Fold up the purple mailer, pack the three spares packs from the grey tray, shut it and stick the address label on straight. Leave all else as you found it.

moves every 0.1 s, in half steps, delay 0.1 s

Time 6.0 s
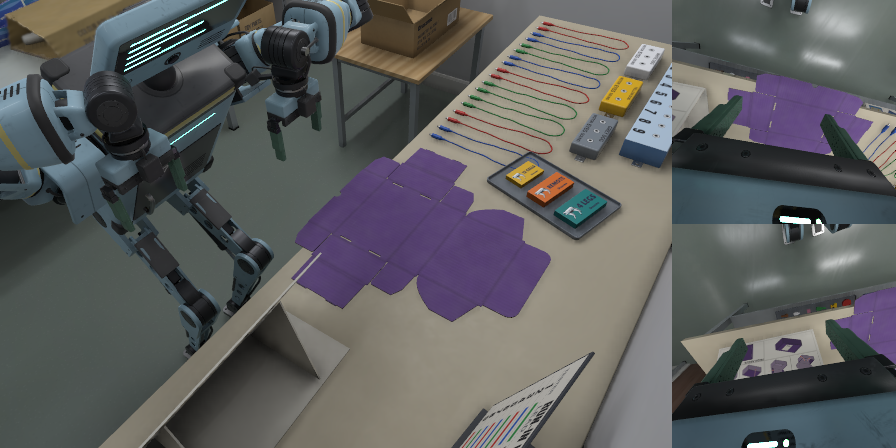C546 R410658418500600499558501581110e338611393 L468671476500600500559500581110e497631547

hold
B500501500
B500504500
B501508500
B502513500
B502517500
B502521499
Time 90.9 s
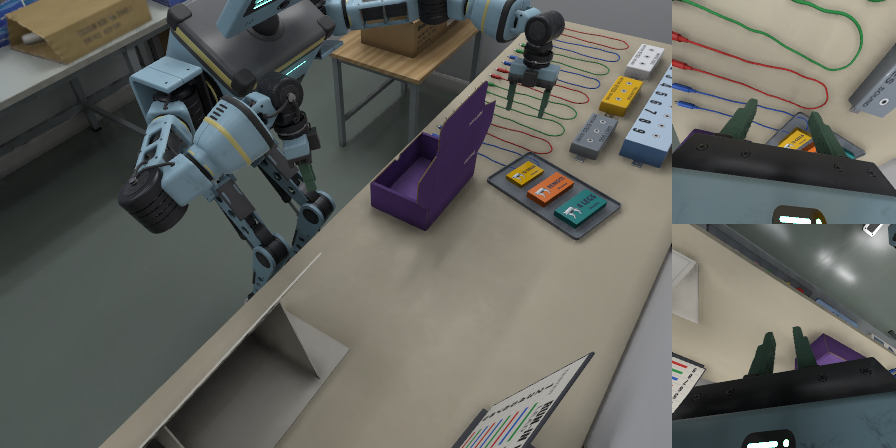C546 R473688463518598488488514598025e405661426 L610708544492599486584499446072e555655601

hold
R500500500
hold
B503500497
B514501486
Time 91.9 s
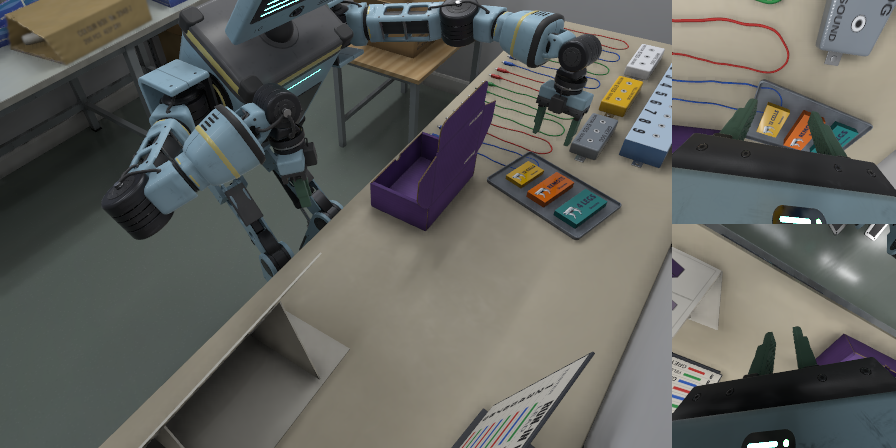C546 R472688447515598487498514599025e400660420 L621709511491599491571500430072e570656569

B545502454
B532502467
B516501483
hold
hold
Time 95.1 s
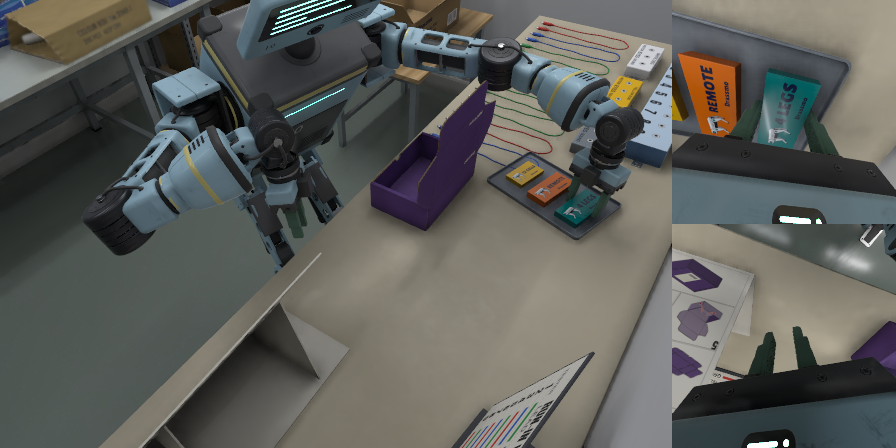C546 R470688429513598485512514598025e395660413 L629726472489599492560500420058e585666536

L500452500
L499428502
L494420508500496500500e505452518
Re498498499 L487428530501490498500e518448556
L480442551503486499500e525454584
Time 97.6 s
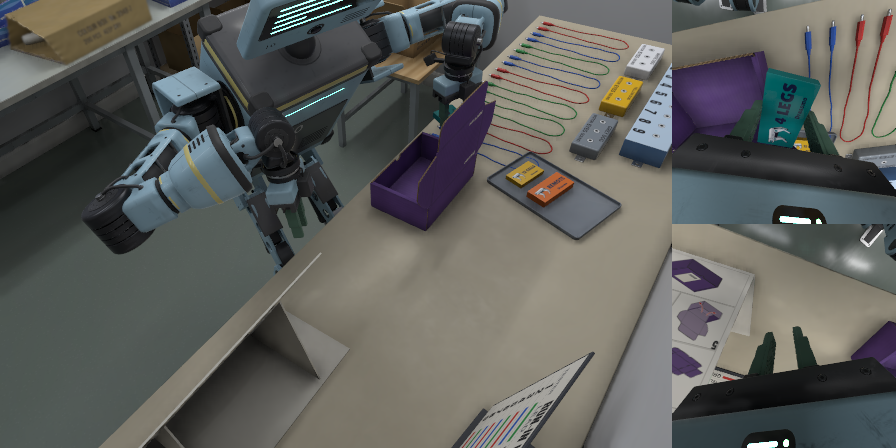C546 R470688429513598485512514598025e395659413 L558699524503600498584499554058e589651595

L426500392491468496500e496442352
L426500395491470496500
L430504400492472494500
L442514417493478496500
L462524443494488498500
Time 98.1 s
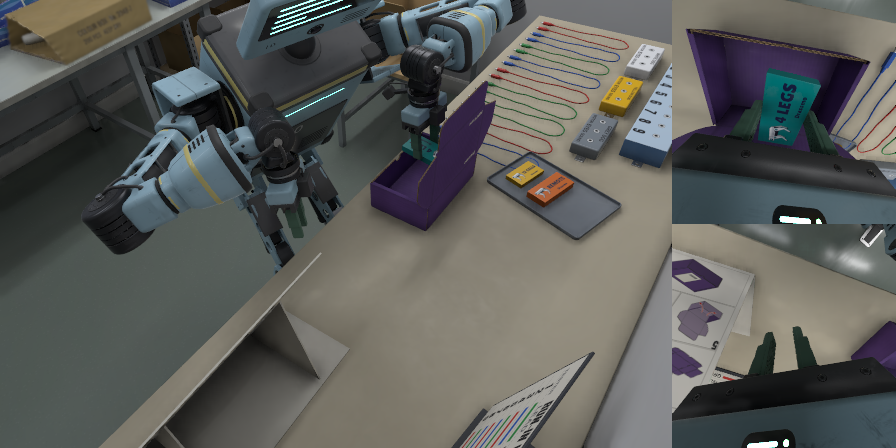C546 R470688429513598485512514598025e395659413 L538700498509599494564499577058e587638556

L480526469496494499500
L492516487
hold
hold
hold
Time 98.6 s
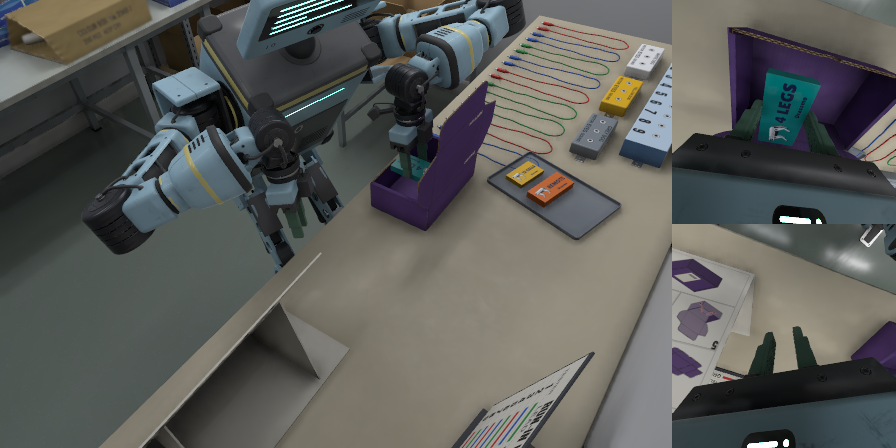C546 R470688429513598485512514598025e395659413 L532704490511599492559500581058e584638545

L502516511e503502507
L505538521e506512509
L506564516498502499500e508532498
L504582505e507540486
L502578501499502497500e505540479
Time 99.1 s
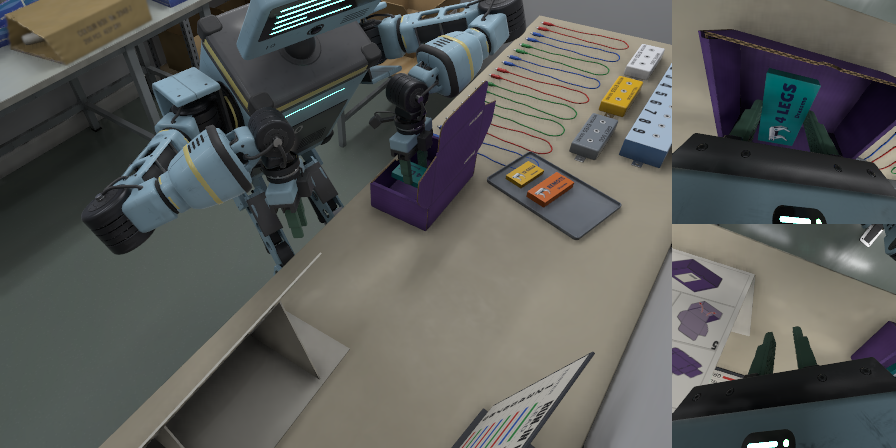C546 R470688429513598485512514598025e394659413 L533714493511599491560500580058e585641546

L500558500e502532482
L497538501e502520489
L500526500498500499510
L500514500498500499508
hold
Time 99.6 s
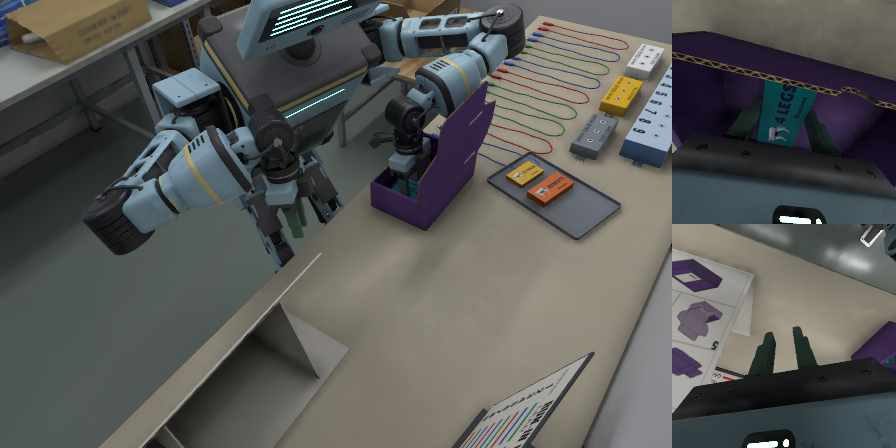C546 R470688429513598485512514598025e395660413 L533727493512599491560500580068e586649542

L500500500
L500494500
L500468500
L502436501
L504406505
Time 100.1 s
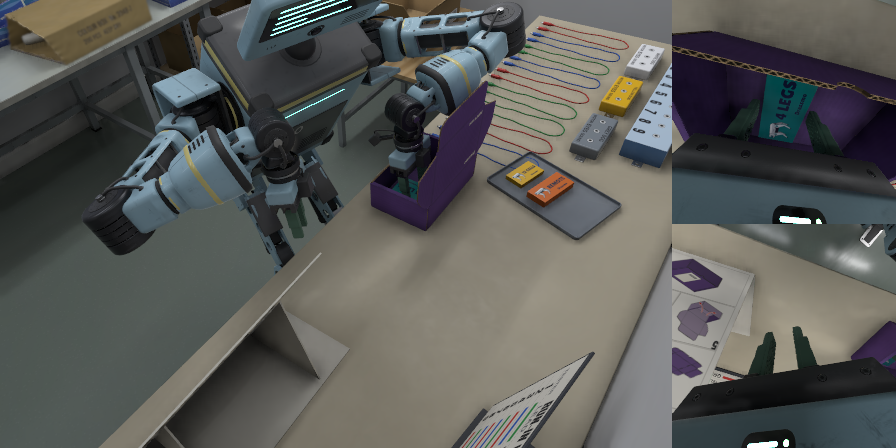C546 R470688429513598485512514598025e395660413 L533722493512599490560500580066e586648542

L508392513502504501500e497442547
L532406541503512502500
L556434574507520504500
L574468598510528507500
L580490607512534508500
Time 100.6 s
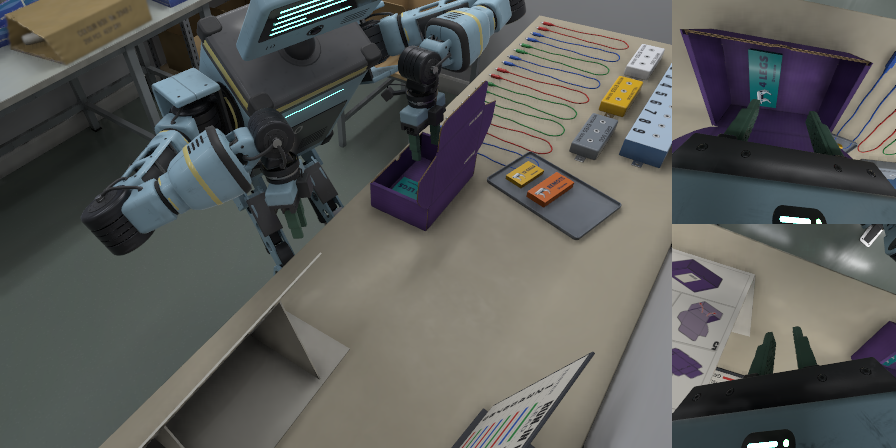C546 R470688429513598485512514598025e394659413 L541700504509599492569500573066e588639561

L581500608512536508500e501556660
L581502605512536508500e486562650
L586502594510546507500e477572627
L591504583509558504500e469560602
L590504563506570502500
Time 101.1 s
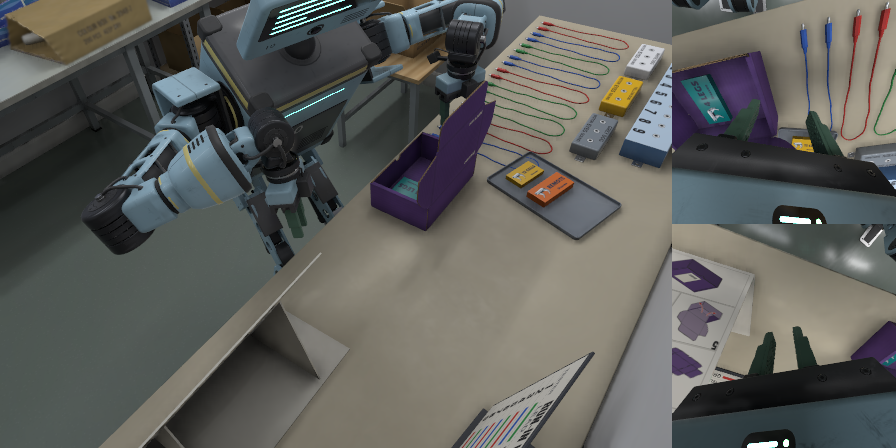C546 R470688429513598485512514598025e394659413 L564699530500600498591501542066e588655601

L585502543504578501500
L589502522503580499500
L599504504501578498500
L603506476501570498500
L603506444501558498500
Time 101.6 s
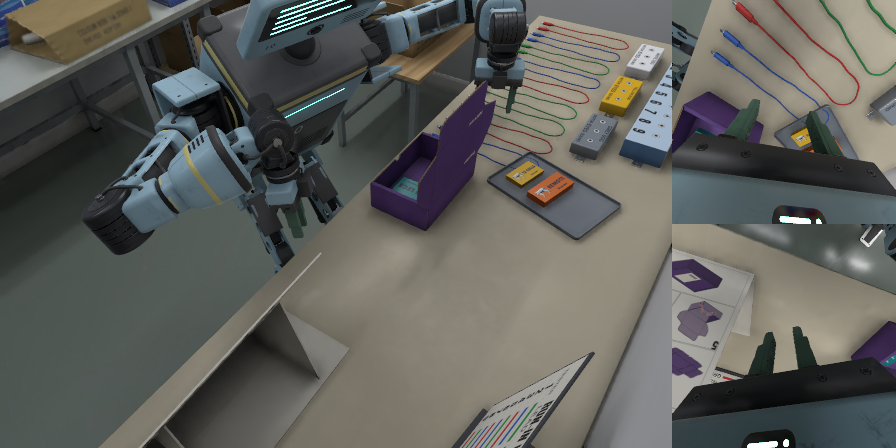C546 R470688429513598485512514598025e394659413 L588699536499600499597501474066e583661613

L595508417501548498500e536474411
L586510399501544498500e535468395
L571512388499544497500
L552514381499542497500
L537522378499538497500
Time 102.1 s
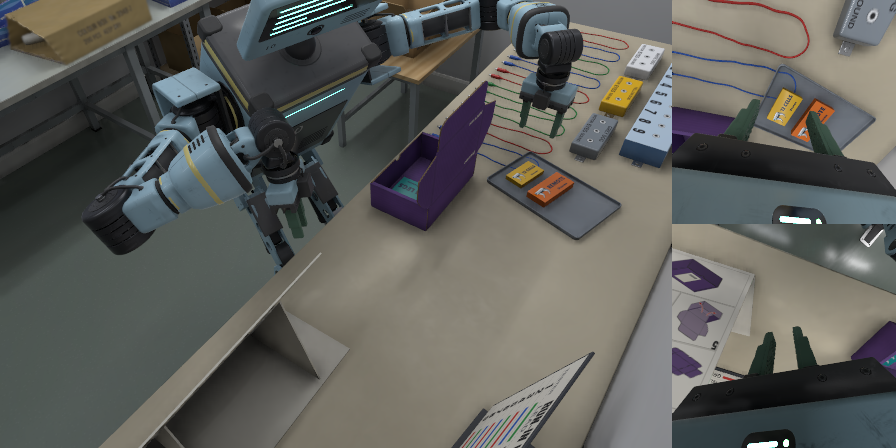C546 R470688429513598485512514598025e395659413 L610701512499600500576501435066e591655590

L527534381499534497500
L518546409499526497500e500506408
L510552449499514497500
L505544482
hold
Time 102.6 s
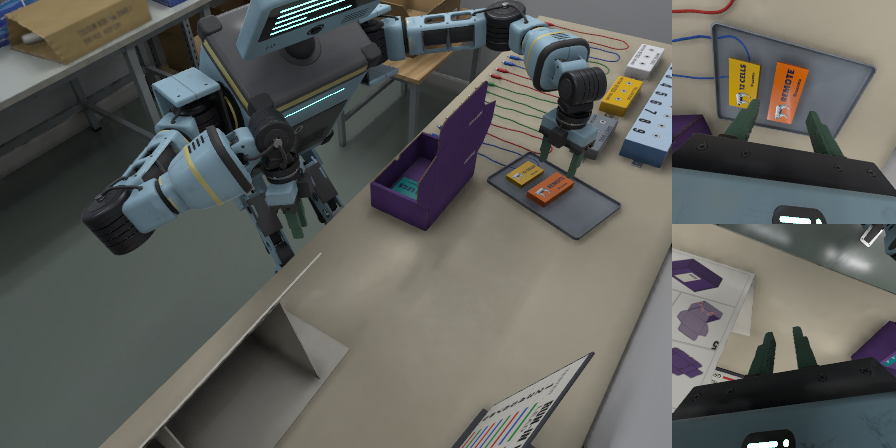C546 R470688429513598485512514598025e395659413 L615711489499600500560501420066e593656564

L499506497
hold
hold
L499526497500500500494
L498552496
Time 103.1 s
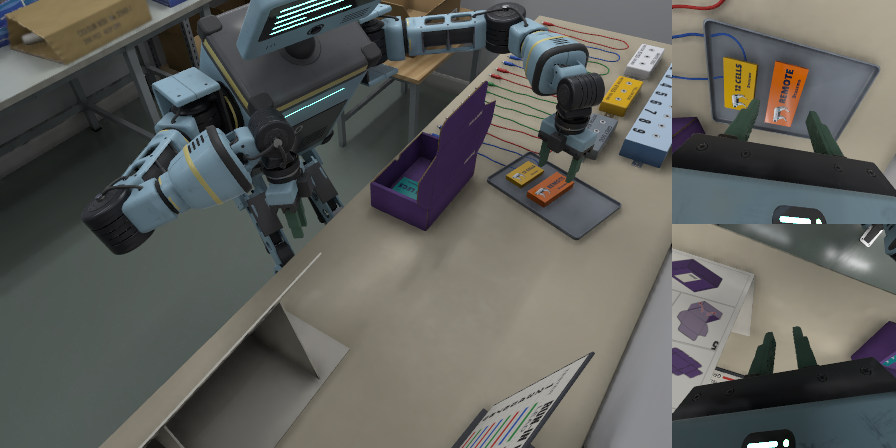C546 R470688429513598485512514598025e394659413 L615712489500600500560500420066e593657563

L499558497
L501550498
L500538500
L500526500
L500514500
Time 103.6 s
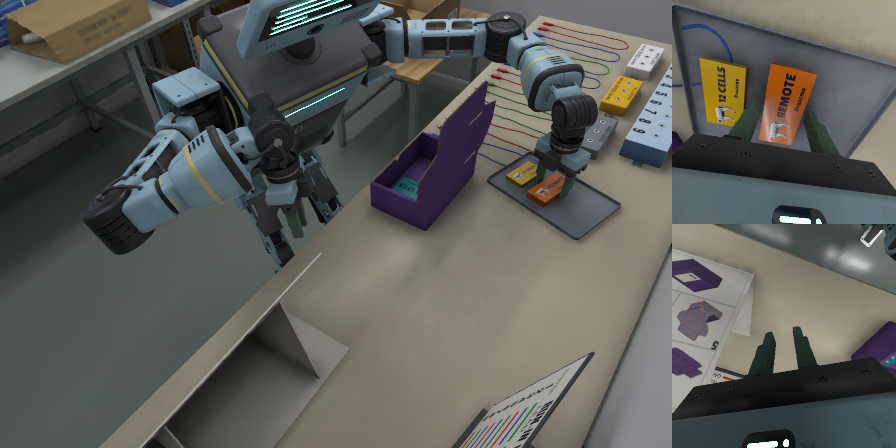C546 R470688429513598485512514598025e394659413 L614725488500600500560500420060e593663562

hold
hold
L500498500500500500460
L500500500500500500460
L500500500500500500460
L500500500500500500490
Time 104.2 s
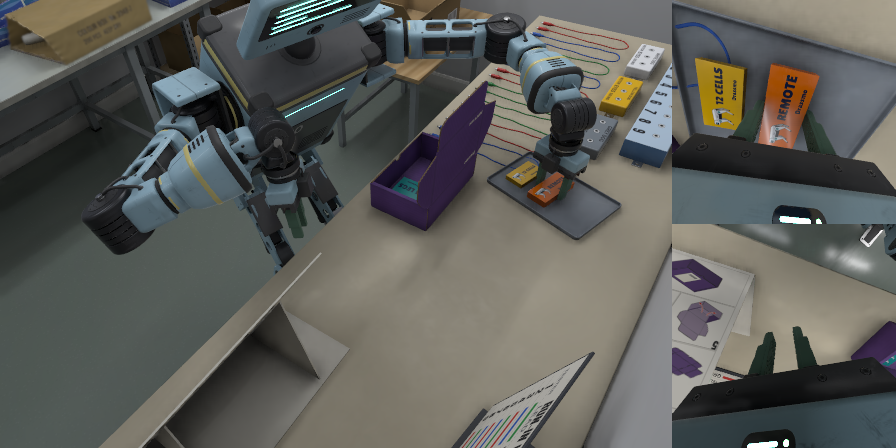C546 R470688429513598485512514598025e394659413 L614726488500600500560500420051e593663562

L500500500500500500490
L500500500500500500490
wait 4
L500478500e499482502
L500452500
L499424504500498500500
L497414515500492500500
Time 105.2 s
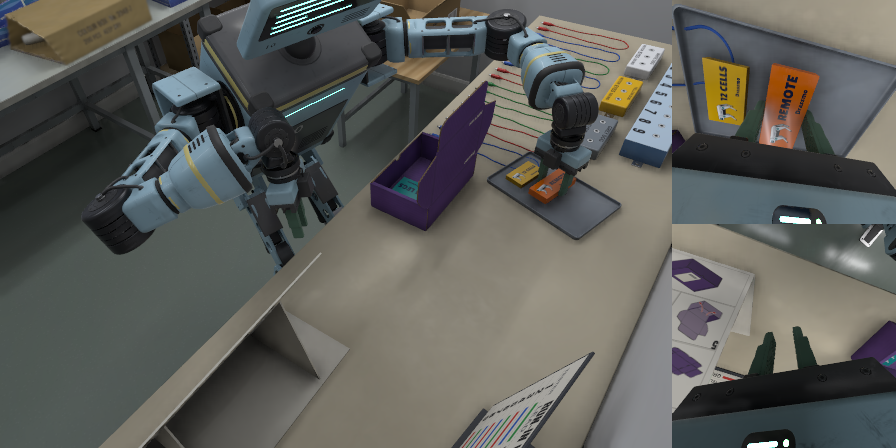C546 R470688429513598485512514598025e394659413 L615722488500600500560500420050e593660563

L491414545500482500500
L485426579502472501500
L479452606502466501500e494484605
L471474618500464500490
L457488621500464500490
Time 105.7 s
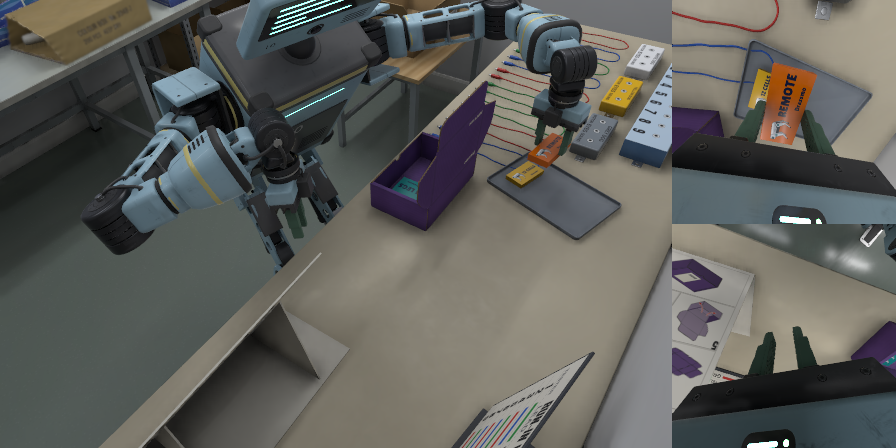C546 R470688429513598485512514598025e394659413 L612702503500600500574499432050e592654579

L443492616502462501490
L427494608501462503500
L415496597501460503500
L402496574502448501500
L395498548502432501500
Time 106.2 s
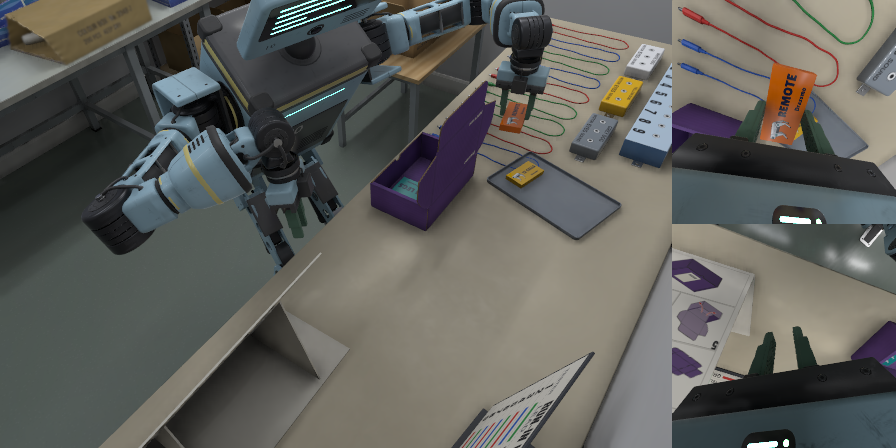C546 R470688429513598485512514598025e394659413 L596700533500600499592499462050e585661609

L402500516502424501500
L412500491501422503500
L416500470499424502500
L418500454499424502500e525468445
L419500433499430502500e533452416
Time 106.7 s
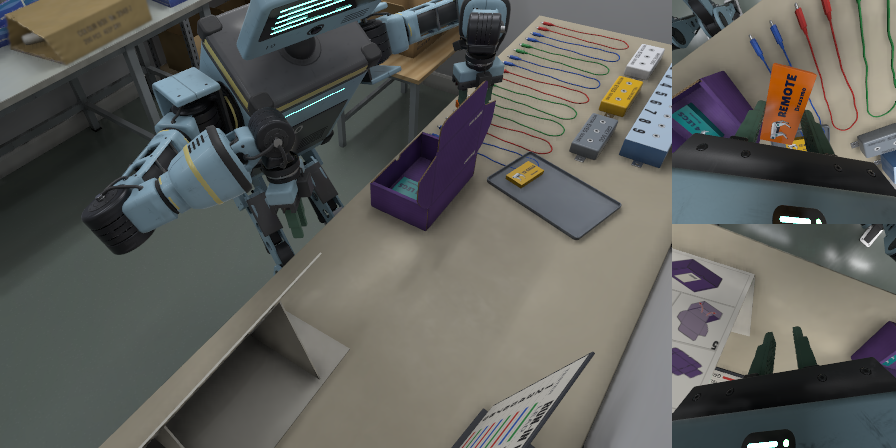C546 R470688429513598485512514598025e395659413 L571699537501600500596499527050e584661611

L424500410499440502500
L428502396499448502500
L435506393499454502500
L446516413499464502500e506468384
L464528442499478502500e501486423
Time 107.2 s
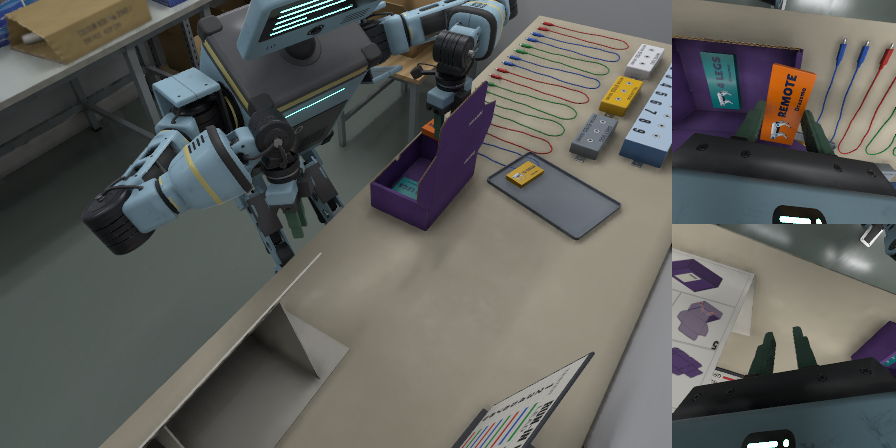C546 R470688429513598485512514598025e395659413 L552700515500600501568499573050e591648581

L482528469497490501500
L492516487
hold
hold
hold
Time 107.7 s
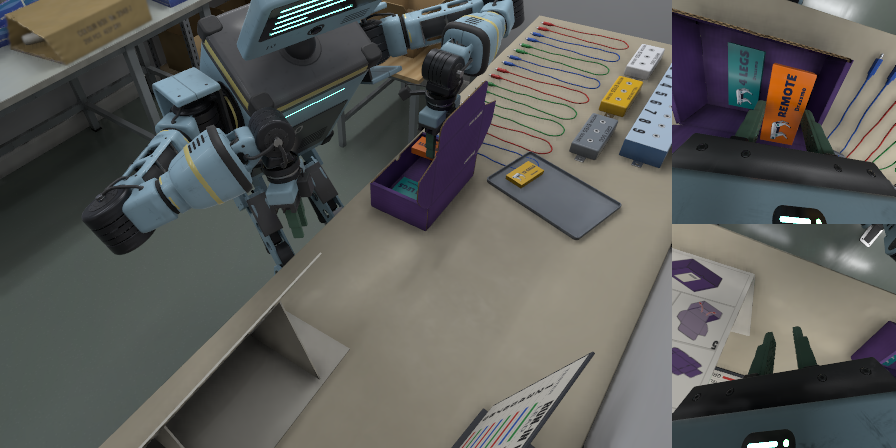C546 R470688429513598485512514598025e395659413 L546704506500600500560500580050e591647570

L499522497
L500546493
L500570493
L498580496e504530483
L498570499
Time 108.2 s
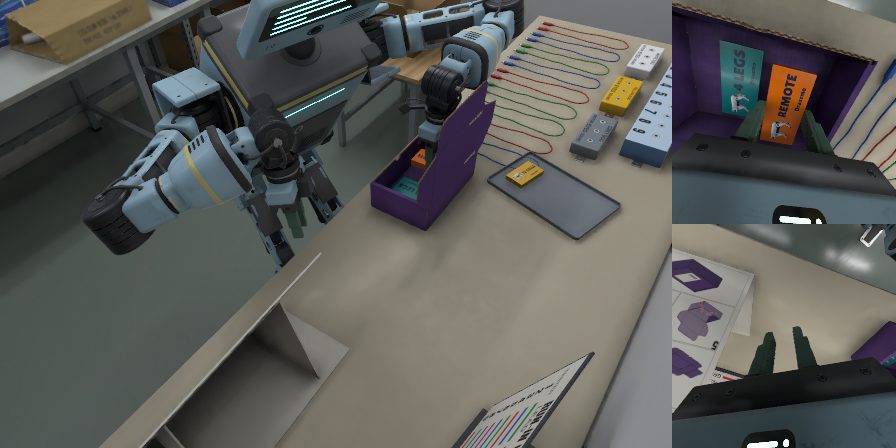C546 R470688429513598485512514598025e395659413 L546715505500600500560500580050e592651568

L500552500
L500536500
L500524500500498500510
L500516500500500500508
L500516500
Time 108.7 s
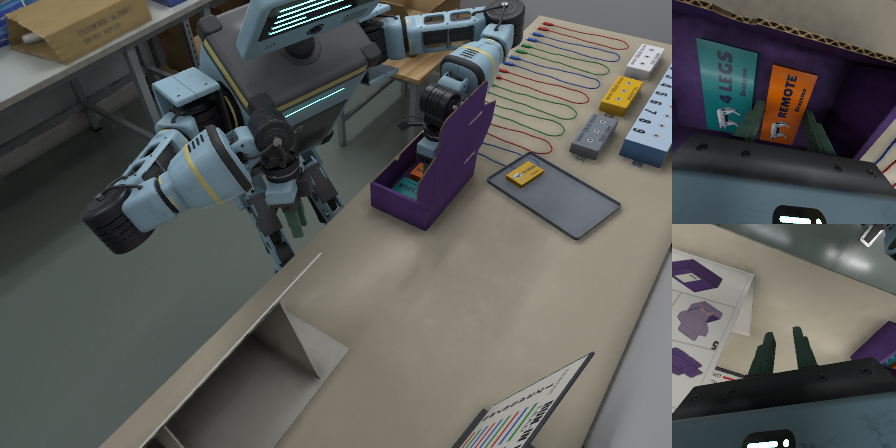C546 R470688429513598485512514598025e395659413 L546726505500600500560500580059e593656566

L500502500500500500500
L500492500
L500468500
L501440498
L502408504
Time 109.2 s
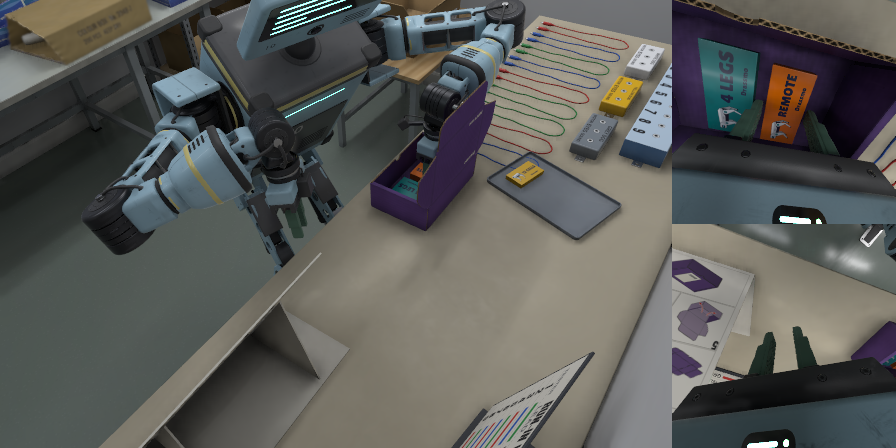C546 R470688429513598485512514598025e395659413 L546722505500600500560500580058e593656566

L507392512500502500500e493450532
L524404543500514500500e493466568
L543430575500528500504e491494603
L558464597502540501500e489526630
L564488606502548501500e477544637
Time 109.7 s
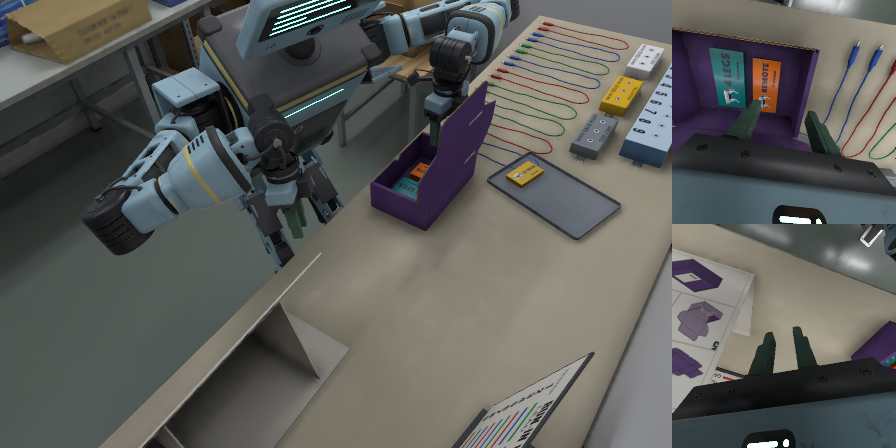C546 R470688429513598485512514598025e394659413 L553700516500600499571501571062e591648581

L574500598503558499500
L583502585503566499500
L586502563503572499500
L581502541501578498500
L584502518501580498500
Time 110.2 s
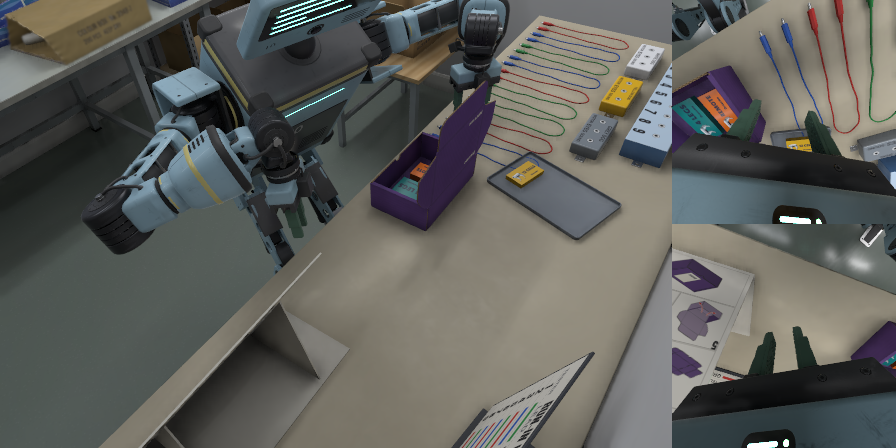C546 R470688429513598485512514598025e394659413 L573699537499600499598501520062e584660611

L591504501503580499500
L594504472503578499500
L593506437501572498500e529476435
L583510409501566498500e537468414
L567512393499562497500
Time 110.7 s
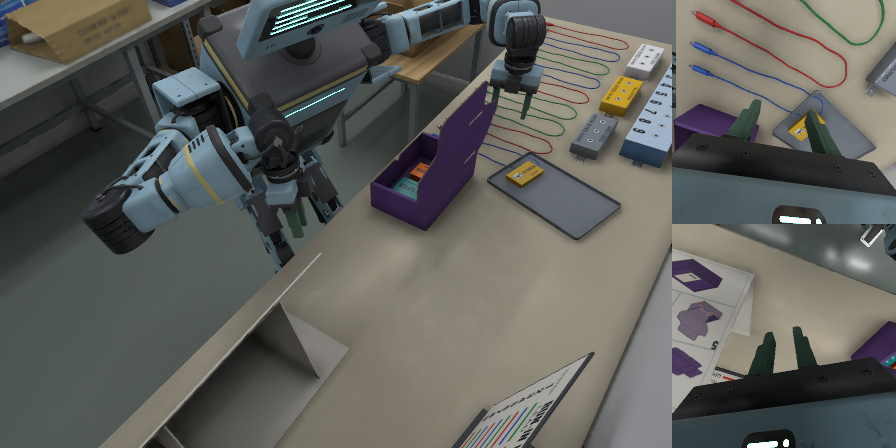C546 R470688429513598485512514598025e395659413 L597700529499600500588501452062e586660607

L542526388498556499500
L520540393498548499500
L504550418499534497500
L496554452499518497500
L495542479
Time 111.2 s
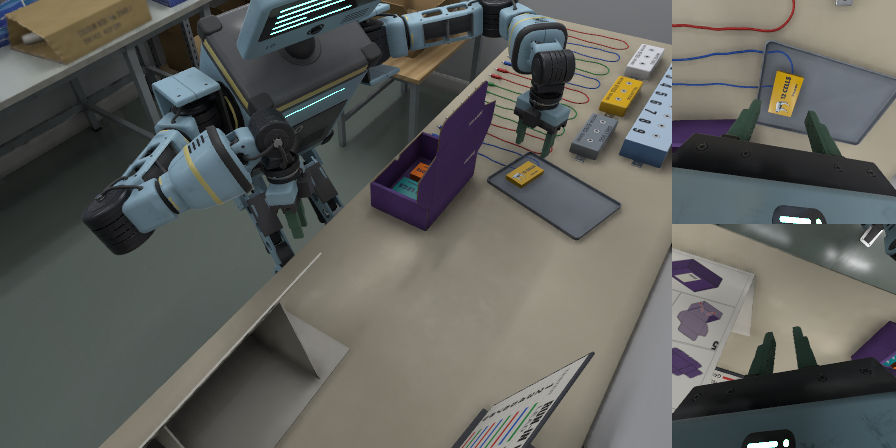C546 R470688429513598485512514598025e395659413 L604708504500600500561500420062e592656582

hold
L498504499500500500500
hold
L500502500500500500496
L497518501e499500502
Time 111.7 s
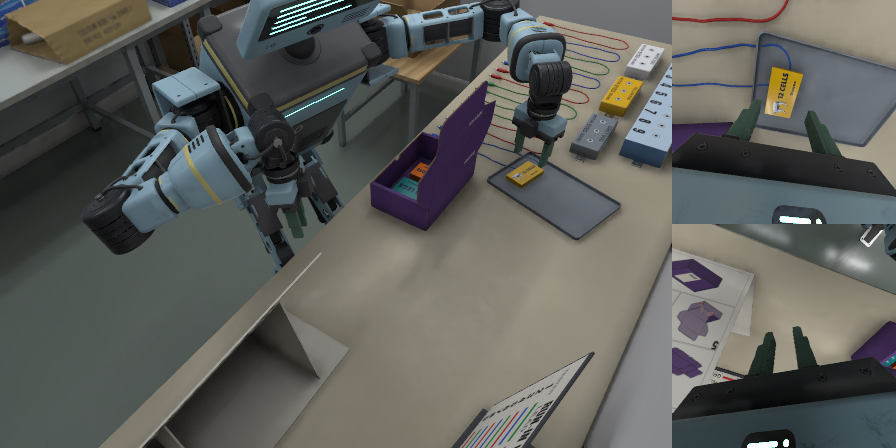C546 R470688429513598485512514598025e394659413 L603712503500600500560500420061e593658580

L493542500e500504500
L490554500
L494554501
L500546500
L500534500
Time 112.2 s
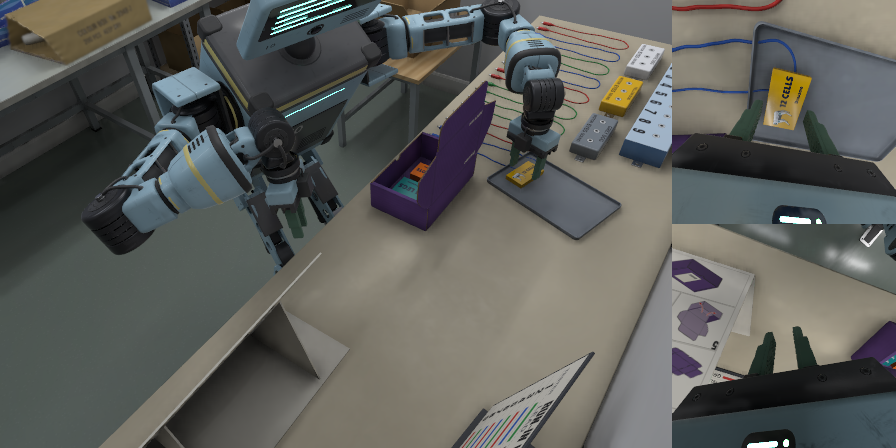C546 R470688429513598485512514598025e394659413 L602723503500600500560500420058e593660580

L500520500
hold
hold
L500500500500500500460
L500500500500500500460
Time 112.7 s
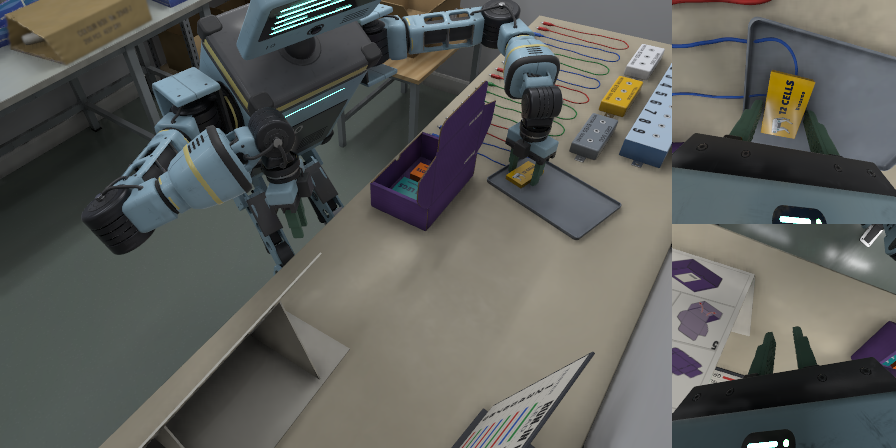C546 R470688429513598485512514598025e394659413 L602727503500600500560500420058e593662580

L500500500500500500460
L500500500500500500490
L500500500500500500490
L500500500500500500490
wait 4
L502478504
L506454509
L509430516500498500500
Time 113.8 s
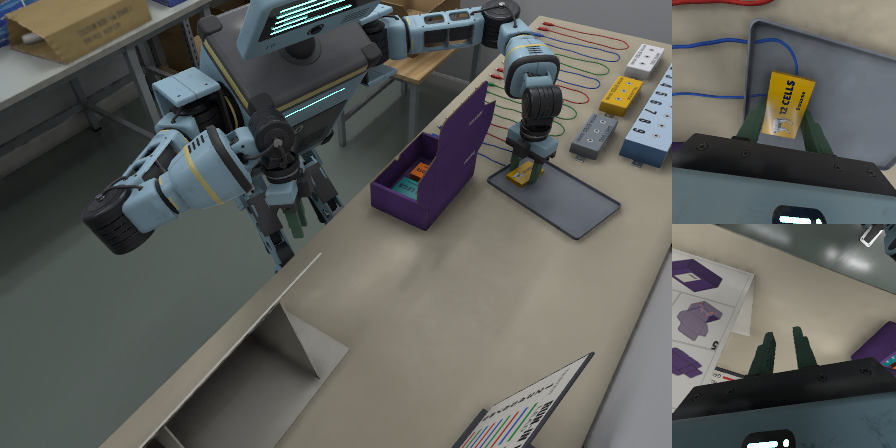C546 R470688429513598485512514598025e394659413 L602726503500600500560500420048e593662580

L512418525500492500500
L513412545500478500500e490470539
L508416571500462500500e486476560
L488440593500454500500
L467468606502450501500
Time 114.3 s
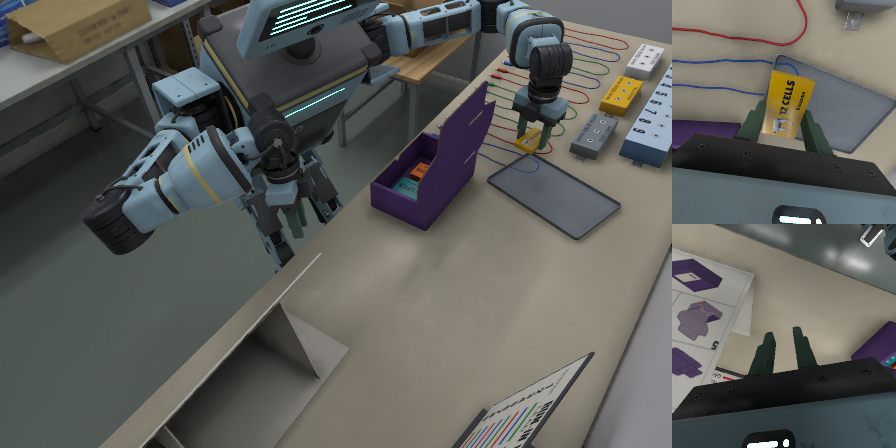C546 R470688429513598485512514598025e394659413 L605704513500600499572499430048e591656590

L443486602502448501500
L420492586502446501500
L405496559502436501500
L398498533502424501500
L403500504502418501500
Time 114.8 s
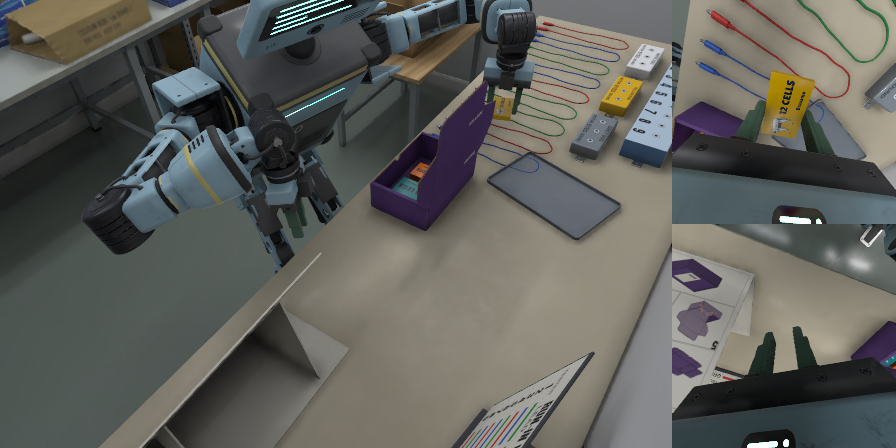C546 R470688429513598485512514598025e394659413 L589699537501600499597499474049e583662613

L410500483499418502500
L416500460499422502500e521474454
L416500446499426502500e528458430
L419500423499434502500e534448400
L424500405499444502500
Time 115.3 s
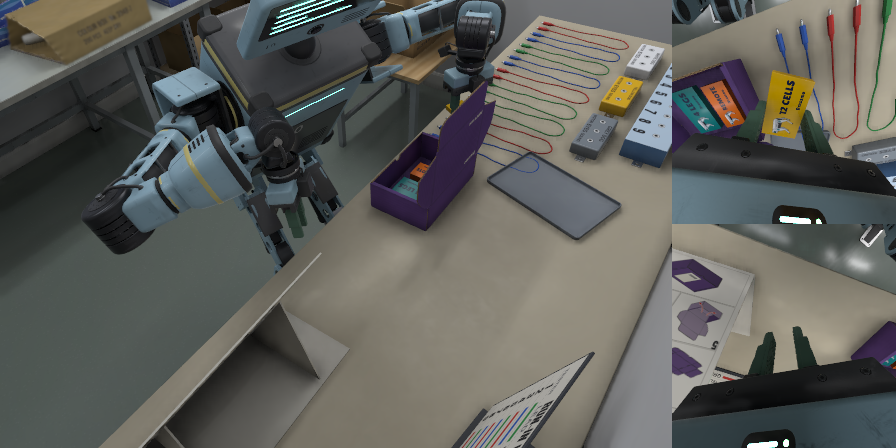C546 R470688429513598485512514598025e395659413 L565699532501600500589499545048e586657605

L430504397499452502500
L437508397499458502500
L450518420499468502500
L469530450499482502500e499490434
L485526475
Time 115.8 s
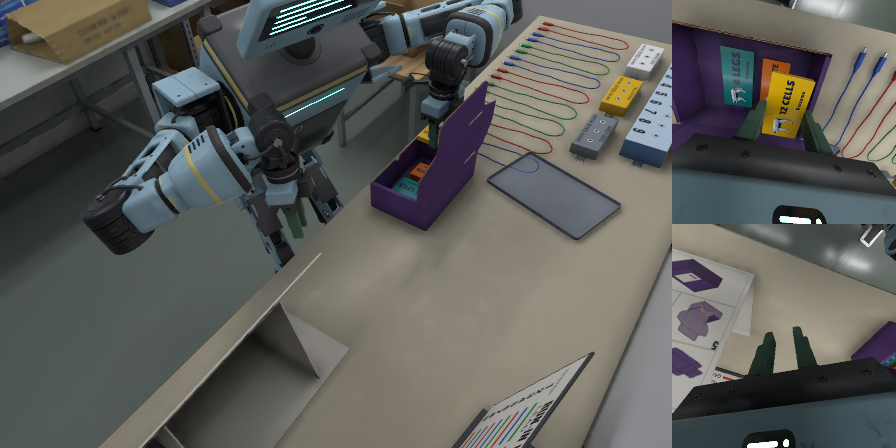C546 R470688429513598485512514598025e395659413 L548701509500600501563499578048e591646573

L495512489497498501500
hold
hold
L502532501
L503562502
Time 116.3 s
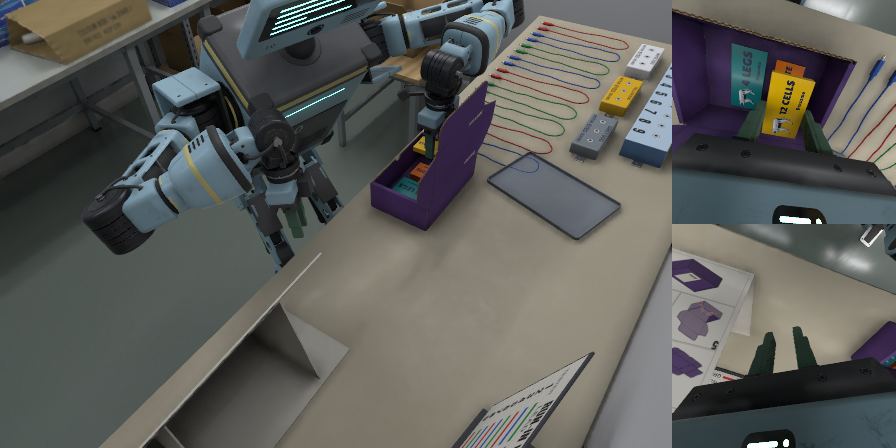C546 R470688429513598485512514598025e395659413 L546704506500600500560500580048e591646569

L503574502
L502566501
L499552502
L499536502500500500510
L500518500500500500508
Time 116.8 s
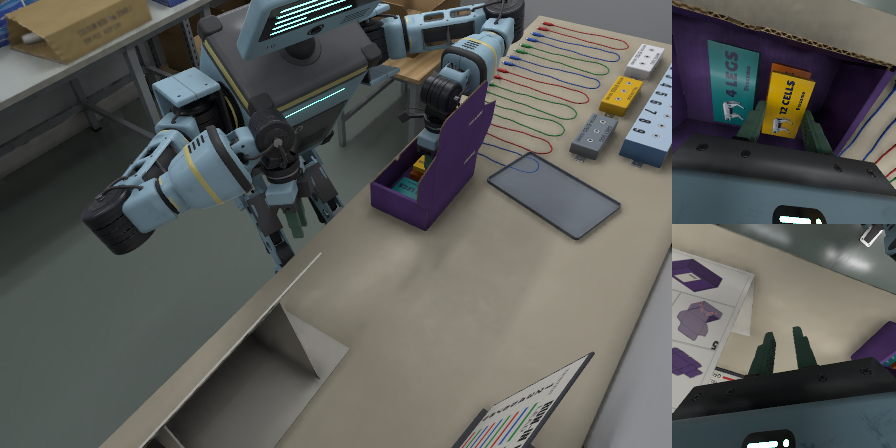C546 R470688429513598485512514598025e395659413 L546720506500600500560500580048e593654567

hold
hold
L500496500
L500474500e496482499
L500446500e496470507
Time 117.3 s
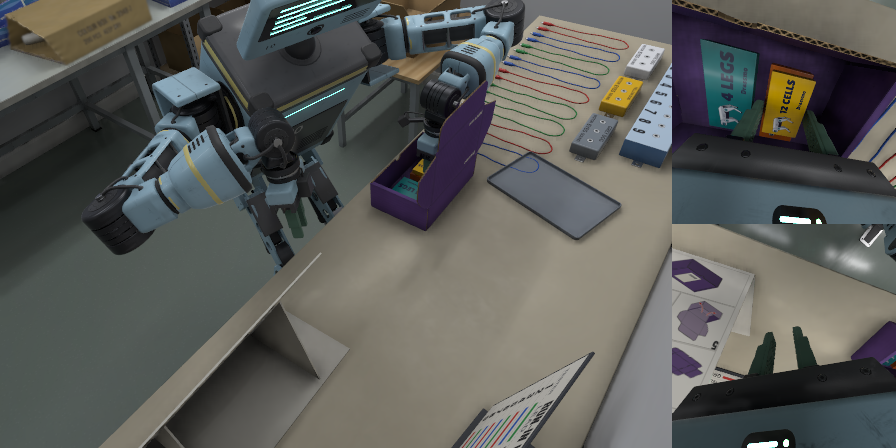C546 R470688429513598485512514598025e395659413 L546722506500600500560500580056e593655567

L500420500e494460513
L504406508500500500504e490460518
L519406525e494466549
L535420548
L549446570
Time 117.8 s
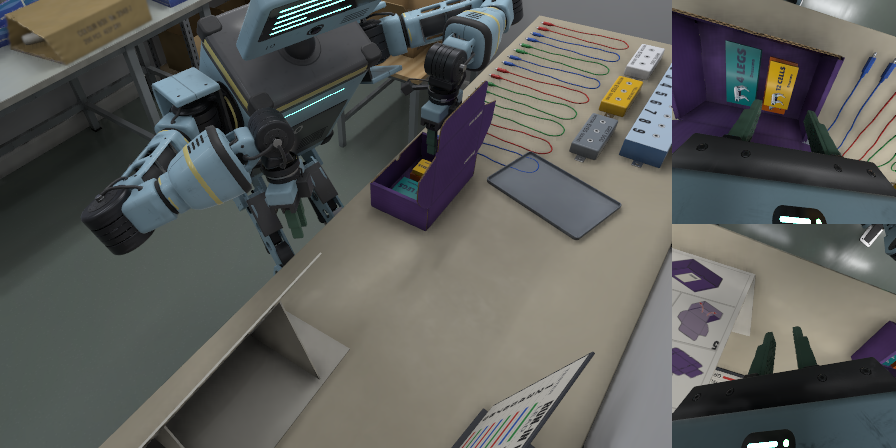C546 R470688429513598485512514598025e394659413 L549700509500600499560501580060e591646573

L559468584
L563480586
L559484581
L547488566503500499500
L534492547
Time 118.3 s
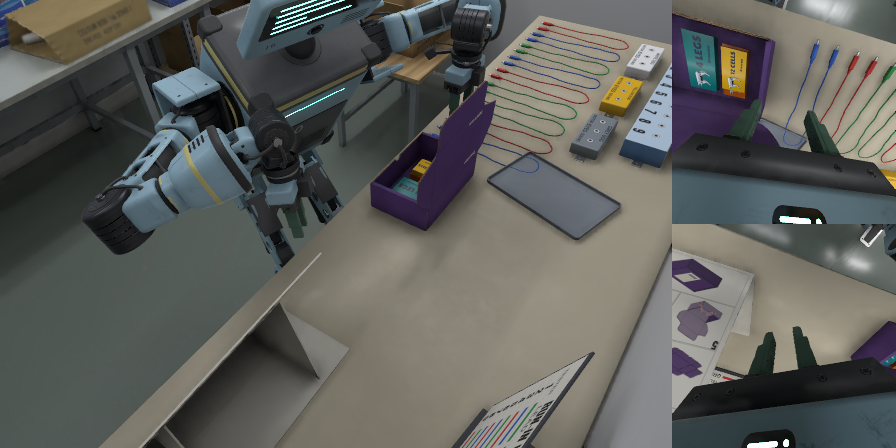C546 R470688429513598485512514598025e394659413 L564692530500600499560501580060e588653601

L518498524
hold
hold
L500500500
hold
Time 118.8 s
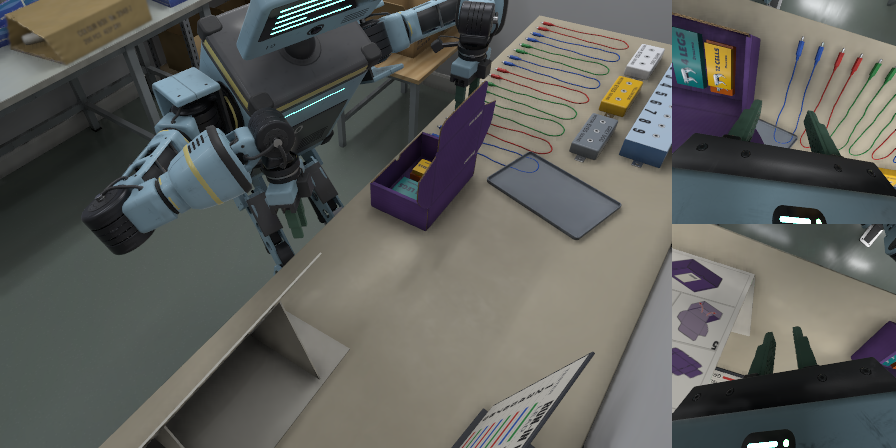C546 R470688429513598485512514598025e394659413 L567691534500600500560500580060e585656607

hold
hold
L500498500
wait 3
B496500505
B484501518
B468502535
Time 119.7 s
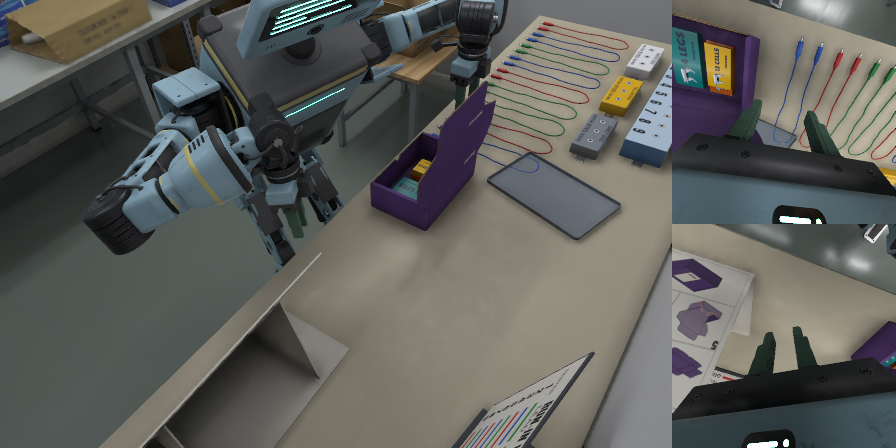C546 R470688429513598485512514598025e395659413 L567691535500600500560500580060e585656608

L497498508 B454503550
B447503558
B447502559
B454502551
B467502538
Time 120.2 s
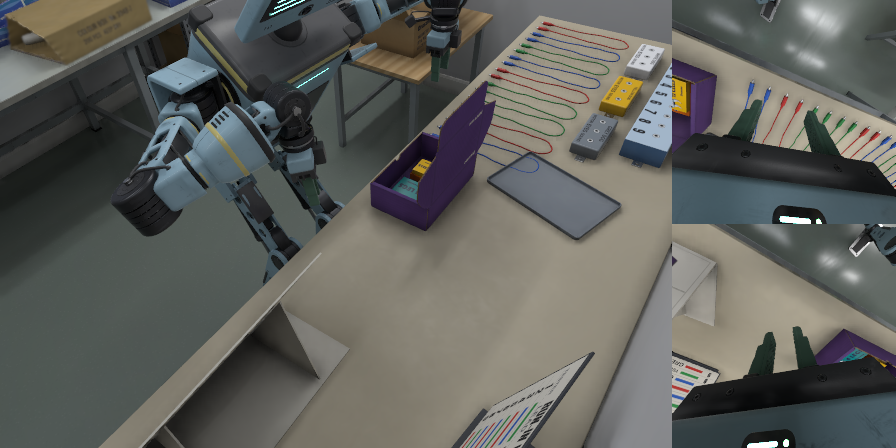C546 R477688454515598487494514599025e406659424 L554691575500600500545500589060e558656650

B484501519
hold
hold
hold
hold
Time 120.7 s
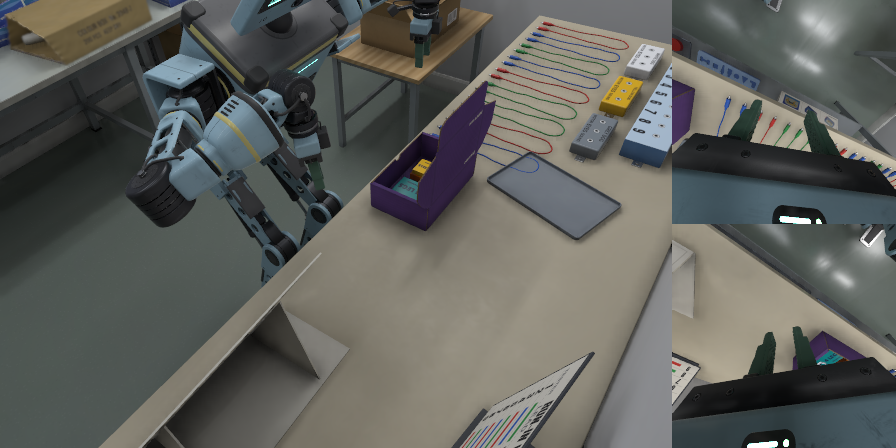C546 R479688463516598489487514598025e409659428 L547691589500600500538500592060e545656664

hold
hold
hold
hold
R516494497511488488500 L516498478482524495500
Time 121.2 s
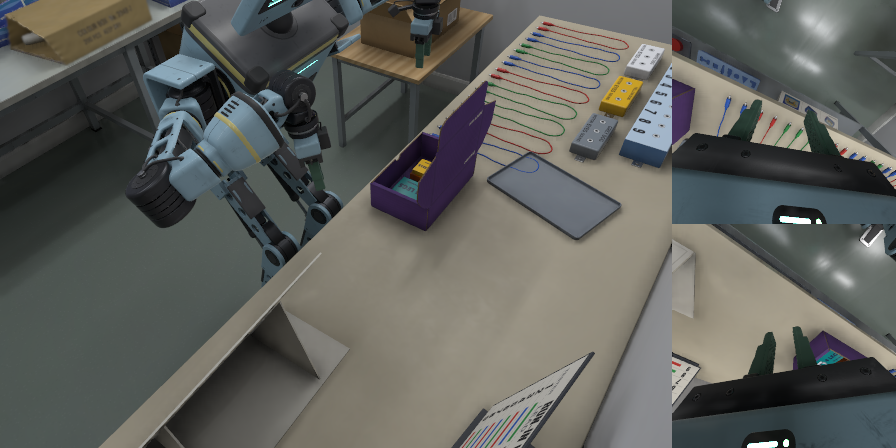C546 R478688463516598489487514598025e409659428 L547691589500600500538500592060e546656664

R536488492519476476500 L534494451462550491500
R552482486525472470500 L551492428454560487500
R562478485525470470518 L564490412454560487500
R569476484525470470500 L568490402454560487500
R572476485523472469500 L570488401454560487500
